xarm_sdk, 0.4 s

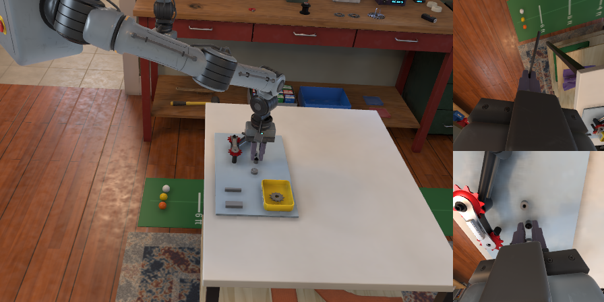R 544 -384 40, 0 0 -100, 81 -59 0, 17. L 568 246 129, 0 0 -100, 47 -88 0, 3. Base. Camera -372 -1293 984, 53 61 -59, 79 -61 7
right.set_servo_cartesian([543.9, -383.9, 40.0, -180.0, 0.0, 53.9])
right.set_gripper_position(156)
left.set_servo_cartesian([567.8, 246.0, 129.0, 179.8, 0.0, 28.3])
left.set_gripper_position(30)
base.move(0.0, 0.0, 0.0)

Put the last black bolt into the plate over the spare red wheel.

right.set_servo_cartesian([543.8, -384.0, 39.9, -180.0, 0.0, 53.9])
right.set_gripper_position(2)
left.set_servo_cartesian([567.8, 246.1, 129.0, 179.8, 0.0, 28.3])
left.set_gripper_position(0)
base.move(-0.1, 0.0, 0.0)
